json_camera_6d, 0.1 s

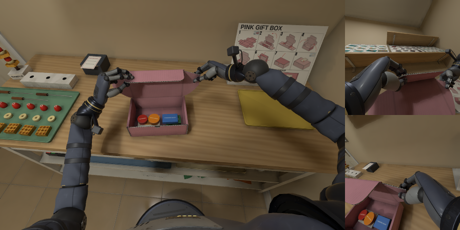R 95 -147 623, -77 41 49, -5 -81 59, 0, tips 14 43 124, 22 55 125, 5 56 124, -10 43 56, -22 41 51. L -153 -131 542, 79 -42 44, 1 74 67, 0, tips 16 -40 123, 25 -52 125, 5 -53 126, -10 -43 56, -22 -41 51. Base. Head -8 54. Camera 601, 0 -59 -81
{"right": {"position": [0.095, -0.147, 0.623], "rotation": [-0.639, -0.430, -0.638, -0.049, -0.805, 0.591], "gripper": 0.000, "thumb": [0.014, 0.043, 0.124], "index": [0.022, 0.055, 0.125], "middle": [0.005, 0.056, 0.124], "ring": [-0.010, 0.043, 0.056], "little": [-0.022, 0.041, 0.051]}, "left": {"position": [-0.153, -0.131, 0.542], "rotation": [0.607, 0.527, -0.595, 0.014, 0.742, 0.670], "gripper": 0.000, "thumb": [0.016, -0.040, 0.123], "index": [0.025, -0.052, 0.125], "middle": [0.005, -0.053, 0.126], "ring": [-0.010, -0.043, 0.056], "little": [-0.022, -0.041, 0.051]}, "base": [0.000, 0.000, 0.000], "head": [-0.140, 0.944]}

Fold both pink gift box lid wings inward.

{"right": {"position": [0.095, -0.148, 0.624], "rotation": [-0.639, -0.430, -0.637, -0.049, -0.804, 0.592], "gripper": 0.000, "thumb": [0.019, 0.069, 0.111], "index": [0.020, 0.041, 0.119], "middle": [0.005, 0.045, 0.118], "ring": [-0.010, 0.043, 0.056], "little": [-0.022, 0.041, 0.051]}, "left": {"position": [-0.153, -0.123, 0.562], "rotation": [0.587, 0.629, -0.509, 0.002, 0.628, 0.778], "gripper": 0.000, "thumb": [0.013, -0.062, 0.113], "index": [0.020, -0.041, 0.120], "middle": [0.005, -0.034, 0.115], "ring": [-0.010, -0.044, 0.056], "little": [-0.021, -0.041, 0.051]}, "base": [0.000, 0.000, 0.000], "head": [-0.141, 0.943]}
